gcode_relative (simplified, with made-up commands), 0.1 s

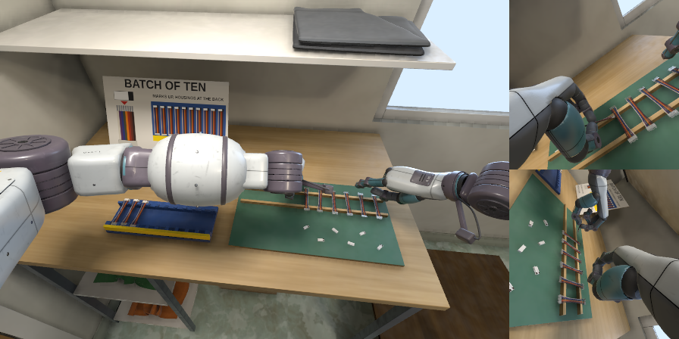R 633 -375 88, 41 -10 -91, 57 80 17, 0, tips 44 96 117, 40 136 149, 7 50 81. L 682 -110 53, 9 -3 -100, -97 21 -10, 0, tips 25 -48 132, 27 -69 135, 9 -55 82. Base. Head 0 46. Camera 203 0 630, 70 0 -72, 0 -100 0

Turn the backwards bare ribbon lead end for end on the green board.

T2 G91 G1 X0.1 Y2.7 Z0.0 A-0.2 B-0.2 C7.0 S0.0
